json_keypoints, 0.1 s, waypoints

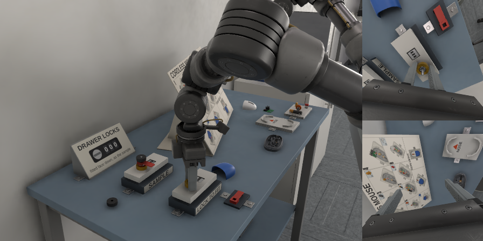R 458 -261 243, 38 0 -92, -92 -7 -38, 110. L 521 227 60, 0 0 -100, -48 87 0, 29. Camera 300 918 538, 31 -86 -40, -94 -33 0
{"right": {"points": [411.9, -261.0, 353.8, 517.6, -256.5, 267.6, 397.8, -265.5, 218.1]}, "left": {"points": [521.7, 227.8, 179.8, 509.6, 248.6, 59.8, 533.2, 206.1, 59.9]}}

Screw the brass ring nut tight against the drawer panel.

{"right": {"points": [411.2, -260.1, 353.9, 517.0, -255.4, 267.8, 397.2, -264.5, 218.2]}, "left": {"points": [521.3, 228.4, 180.7, 505.5, 252.8, 60.6, 536.5, 203.0, 60.7]}}
